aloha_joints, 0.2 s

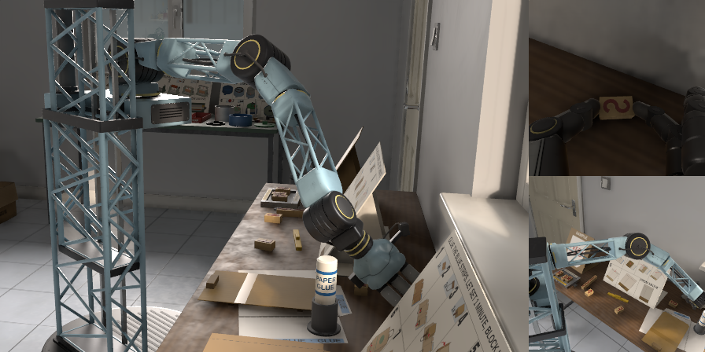R joints 85 84 -27 56 98 55 -32, 106 -966 25, 57 -45 -69, -58 -81 6, 44, tips 0 -35 176, 30 106 172, 0 32 178, -30 110 168. Torso joints 563. Base. Camera -984 -1571 581, 69 68 -23, 70 -71 2
[1.483, 1.462, -0.480, 0.972, 1.711, 0.953, -0.551, 0.29, 0.000, -0.035, 0.176, 0.030, 0.106, 0.172, 0.000, 0.032, 0.178, -0.030, 0.110, 0.168, 0.563, 0.000, 0.000, 0.000]

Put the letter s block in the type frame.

[1.484, 1.462, -0.480, 0.972, 1.709, 0.956, -0.548, 0.19, 0.000, -0.020, 0.172, 0.030, 0.108, 0.170, 0.000, 0.009, 0.171, -0.030, 0.103, 0.173, 0.563, 0.000, 0.000, 0.000]
